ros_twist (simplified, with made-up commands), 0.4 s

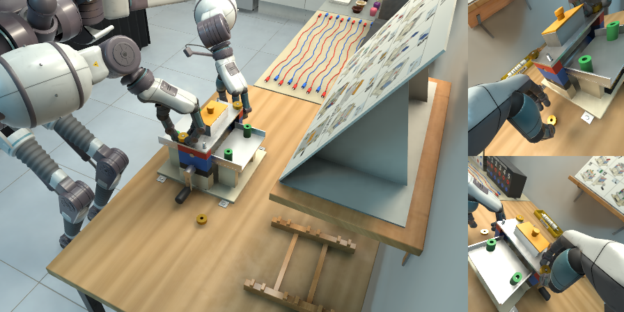R 667 -99 973, 1 0 -100, 93 37 1, 15, tips 21 41 153, 34 77 154, 9 76 153. L 663 184 860, -2 0 -100, -91 41 1, 43, tips 21 -26 153, 34 -90 155, 9 -89 154. Base. Camera 1121 -715 1607, -32 65 -68, 89 45 1

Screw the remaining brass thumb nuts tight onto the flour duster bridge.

right_twist: {linear: {x: -0.003, y: 0.003, z: -0.001}, angular: {x: 0.02, y: 0.01, z: -1.25}}
right_gripper: {position: 0.000}
right_thumb: {thumb_x: 0.006, thumb_y: 0.013, thumb_z: -0.009}
right_index: {index_x: -0.002, index_y: -0.006, index_z: -0.002}
right_middle: {middle_x: -0.001, middle_y: -0.009, middle_z: -0.005}
left_twist: {linear: {x: 0.000, y: 0.002, z: -0.007}, angular: {x: 0.01, y: 0.00, z: 0.01}}
left_gripper: {position: 0.043}
left_thumb: {thumb_x: 0.000, thumb_y: 0.000, thumb_z: 0.000}
left_index: {index_x: 0.000, index_y: 0.000, index_z: 0.000}
left_middle: {middle_x: 0.000, middle_y: 0.000, middle_z: 0.000}
cmd_vel: {linear: {x: 0.000, y: 0.000}, angular: {z: 0.000}}
